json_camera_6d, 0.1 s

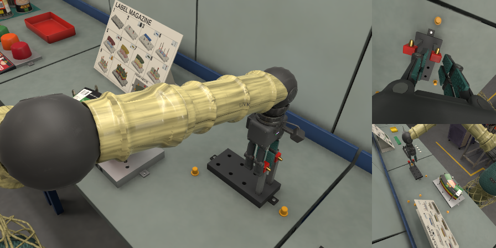R 189 96 871, -1 76 66, -72 45 -53, 36. Base. Camera 784, 1 -76 -65
{"arm": {"position": [0.189, 0.096, 0.871], "rotation": [0.695, 0.476, -0.539, -0.719, 0.451, -0.528], "gripper": 0.036}, "base": [0.000, 0.000, 0.000]}

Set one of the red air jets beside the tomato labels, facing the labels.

{"arm": {"position": [0.189, 0.096, 0.871], "rotation": [0.695, 0.476, -0.539, -0.719, 0.451, -0.528], "gripper": 0.010}, "base": [0.000, 0.000, 0.000]}
